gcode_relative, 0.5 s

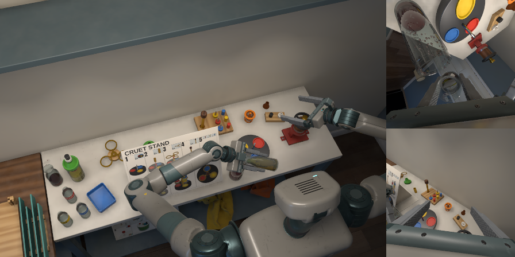R 580 -346 292, 71 42 -57, 51 -86 0, 128. L 423 -162 167, -26 -85 -46, 81 -45 37, 56. Base. Camera -111 404 1678, 45 -19 -87, -31 -95 4

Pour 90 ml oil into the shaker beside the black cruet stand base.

T2 G91 G1 X0.0 Y0.3 Z5.5 A-3.4 B1.5 C0.1 S45.3
